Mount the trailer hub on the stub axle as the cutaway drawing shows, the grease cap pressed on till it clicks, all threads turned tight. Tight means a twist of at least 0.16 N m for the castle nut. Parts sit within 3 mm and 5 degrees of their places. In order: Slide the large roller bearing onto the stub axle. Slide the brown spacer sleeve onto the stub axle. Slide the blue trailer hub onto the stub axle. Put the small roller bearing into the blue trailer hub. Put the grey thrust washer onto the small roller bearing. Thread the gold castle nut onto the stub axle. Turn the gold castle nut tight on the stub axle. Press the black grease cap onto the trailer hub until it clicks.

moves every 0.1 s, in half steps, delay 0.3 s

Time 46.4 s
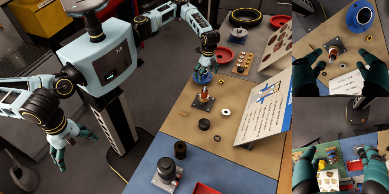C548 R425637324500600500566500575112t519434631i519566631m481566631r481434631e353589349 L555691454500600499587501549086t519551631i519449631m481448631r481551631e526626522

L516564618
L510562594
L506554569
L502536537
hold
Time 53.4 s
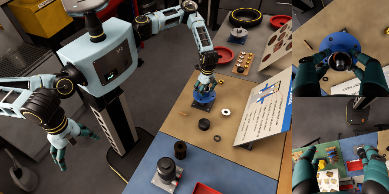C548 R426637324500600500566500575112t519434631i519566631m481566631r481434631e353589350 L552707438500600500587500549042t519528630i519470631m481470631r481528631e535630510

L501414496t500505500i500495500m500495500r500505500
L508396491t499512500i500489500m500489500r500513500
L523404480t499510500i500492500m500491500r500511500
L540430468i500495500m500494500
L557482455r500503500e531492443
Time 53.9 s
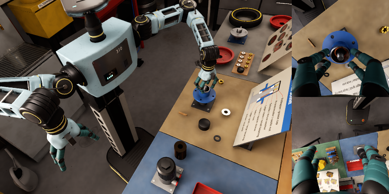C548 R425637324500600500566500575112t519434631i519566631m481566631r481434631e353589349 L553698437500600499587500549051t520532631i519466631m481466631r481532631e535629511

L565530444e536498428
L568570443
L565590444
L560600449
L557604455
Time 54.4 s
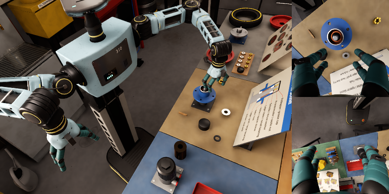C548 R425637324500600500566500575112t519434631i519566631m481566631r481434631e353589349 L563692429499600500587501549066t519541631i519459631m481459631r481541631e539626503

L550608460
L542610466
L530596476
L517578487
L507548495
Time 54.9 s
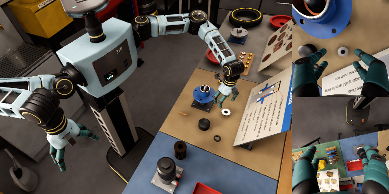C548 R425637324500600500566500575112t519434631i519566631m481566631r481434631e353589350 L575712419498600500587501549066t519541631i519459631m481459631r481541631e544633486

hold
hold
L499502504
hold
hold
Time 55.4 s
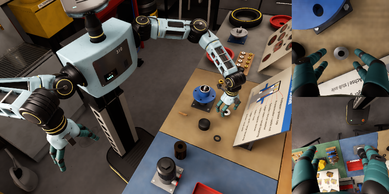C548 R425637324500600500566500575112t519434631i519566631m481566631r481434631e353589350 L578725416499600500587501549066t519541631i519459631m481459631r481541631e544639477

hold
hold
L501500504
hold
hold
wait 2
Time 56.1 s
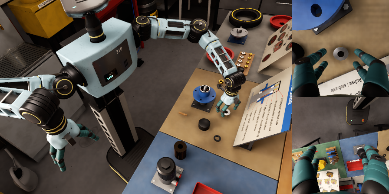C548 R425637324500600500566500575112t519434631i519566631m481566631r481434631e353589350 L579725416500600500587500549066t519541631i519459631m481459631r481541631e543639477

L498516502t500487501i500512500m500511500r500489500
L498530502
L498536502t500488500i500512500m500511500r500489500
L500528500t500487499i500512499m500512499r500488499
Lt500488500i500512500m500513500r500487500
L500506502t500495500i500511500m500512500r500488500
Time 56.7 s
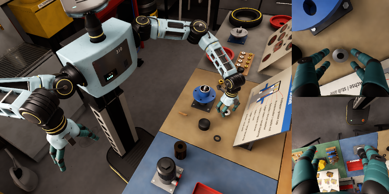C548 R425637324500600500566500575112t519434631i519566631m481566631r481434631e353589350 L579728416500600500587500549046t519530632i519468631m481467632r481533632e543641476

Lt500501500i500505500m500505500r500495500
Lt500498499i500502499r500498499
Lt500491498i500508497m500509497r500491497
Lt500486496i500515494m500516494r500483494
L498486502t500485495i500520493m500520492r500479492
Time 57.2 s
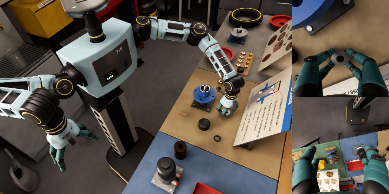C548 R425637324500600500566500575112t519434631i519566631m481566631r481434631e353589350 L579731416500600500587500549027t519522631i519479632m481478632r481522632e543642475

L495464503i500519493m500520492
L490432508r500482493
L480404516t499488496
L470386526
L458382536
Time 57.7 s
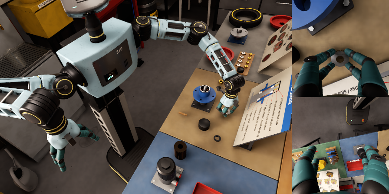C548 R425637324500600500566500575112t519434631i519566631m481566631r481434631e353589350 L579728416500600500587500549020t519517631i519481631m481480631r481519631e543641476

L447384546
L438390552e485452581
L430396559e478458581
L425404564
L423422565
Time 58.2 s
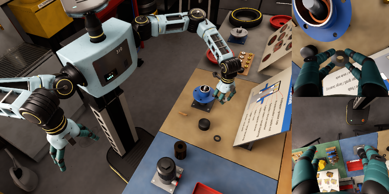C548 R425637324500600500566500575112t519434631i519566631m481566631r481434631e353589350 L571706422501600499587500549021t519517631i519481631m481480631r481519631e543632490

L423448563
L435484554
L455518537
L475532519
hold
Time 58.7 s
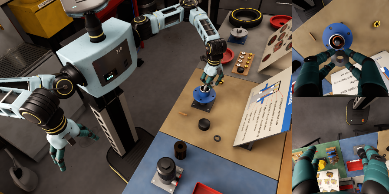C548 R425637324500600500566500575112t519434631i519566631m481566631r481434631e353589349 L556689435501600499587500549020t519517631i519481631m481480631r481519631e537626507

L495510503
hold
hold
hold
L500510502
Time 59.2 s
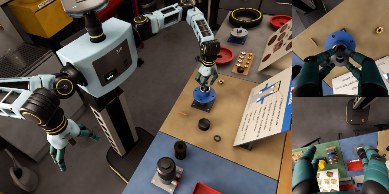C548 R425637324500600500566500575112t519434631i519566631m481566631r481434631e353589349 L553693438500600500587500549020t519517631i519481631m481480631r481519631e534627512

L502520502
L502528502
L500528502
L498528502
L498526502
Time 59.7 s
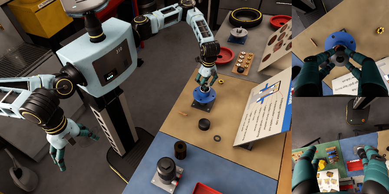C548 R425637324500600500566500575112t519434631i519566631m481566631r481434631e353589349 L553696438500600500587500549020t519517631i519481631m481480631r481519631e534627512

L498518502
hold
hold
hold
L500498502
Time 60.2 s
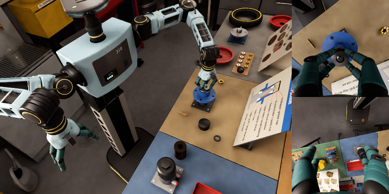C548 R425637324500600500566500575112t519434631i519566631m481566631r481434631e353589349 L553701438500600500587500549020t519517631i519481631m481480631r481519631e535628511

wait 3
L498500502t499490496i501516494m501516494r501485494
L498502502t500496499i500507498m500507498r500494498
Lt500501500i500499500m500499500r500501500
L498496502t500503500i500497500m500497500r500503500
L498476502t500505500i500496500m500496500r500504500
L498454500t500513500i500488500m500488500r500512500
L500434492t499514500i500487500m500487500r500513500
L500434480t499509500i500491500m500492500r500508500
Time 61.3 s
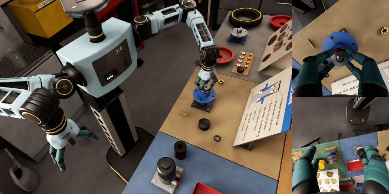C548 R425637324500600500566500575112t519434631i519566631m481566631r481434631e353589349 L553701438500600500587500549026t519520631i519478631m481478631r481522631e535628511

L504466454t499502500i500497500m500498500r500502500
L508506426t500499500i500501500
L510542404m500502500
L511560392
L509568390
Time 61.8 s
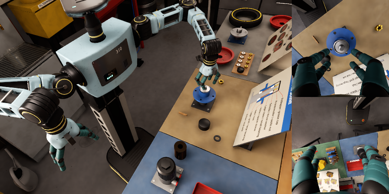C548 R425637324500600500566500575112t519434631i519566631m481566631r481434631e353589349 L553691434500600500587500549049t518532631i519467631m481467631r481532631e536627509

L508570387e525520383
L508570387e516524379
L510570388
L512570388
L512574388
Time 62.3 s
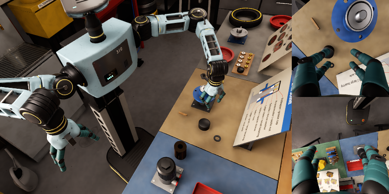C548 R425637324500600500566500575112t519434631i519566631m481566631r481434631e353589350 L556703411499600501587501549048t519532631i519468631m481468631r481532631e544630487

L511576392
L509578400
L507570422
L504560446
L502538472
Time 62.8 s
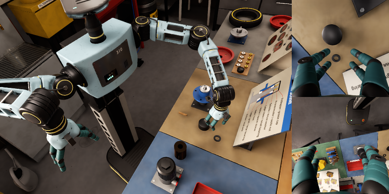C548 R425637323500600500566500575112t519434631i519566631m481566631r481434631e353590350 L558718388499600501587501549048t519532631i519468631m481468631r481532631e542638461

hold
L502506500
hold
hold
hold
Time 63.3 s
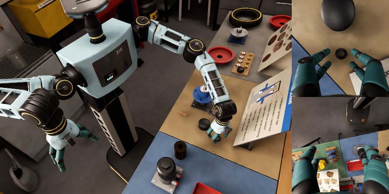C548 R425637323500600500566500575112t519434631i519566631m481566631r481434631e353590350 L559728378499600500587500549048t519532631i519468631m481468631r481532631e536645446

hold
L500508502t500494500i500506500m500506500r500494500
L500518502t500488500i500512500m500512500r500488500
L500524502t500488500i500512500m500512500r500488500
L500524502t500488500i500512500m500512500r500488500
Lt500489500i500512500m500512500r500488500
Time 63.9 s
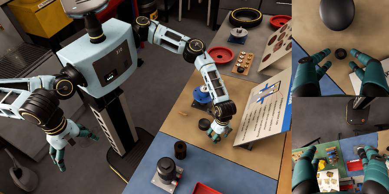C548 R425637323500600500566500575112t519434631i519566631m481566631r481434631e353590350 L559729378500600500587500549043t519529631i519470631m481471631r481530631e535645446

Lt500497500i500505499m500505499r500495499
L499502504t500493498i500512496m500512496r500488496
Lt500488495i500519492m500519492r500481492
L499502504i500517493m500517493r500483493
Lt500491496i500515493m500515493r500485493
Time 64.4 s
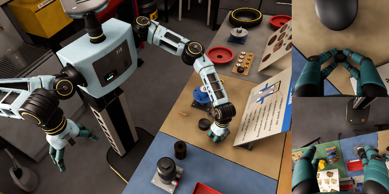C548 R425637324500600500566500575112t519434631i519566631m481566631r481434631e353590350 L559732378500600500587500549012t519514631i519486631m481486631r481514631e534648445

L500490508r500484493
L499468514
L497440532500498500500
L492416556500494500500
L489406581500492500500
L487404597500492500500
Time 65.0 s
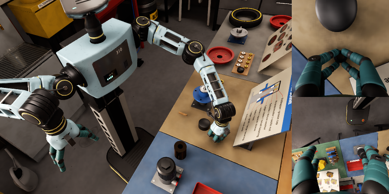C548 R425637323500600501566499575112t519434631i519566631m481566631r481434631e353590350 L559731379500600500587500549003t519509629i519490629m481490629r481511630e535647446

L487410610502492502500
L486416614502490502500
L485420616502490502500
L485422617502490502500
L485426619502490502500
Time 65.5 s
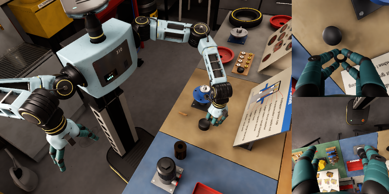C548 R425637324500600501566499575112t519434631i519566631m481566631r481434631e353590350 L557713394501600499585499553003t520509629i519490629m481491629r481511630e544636467

L484428621503490503500
L484438621503490503500
L486452624502492502500
L487478608502492502500
L489508579
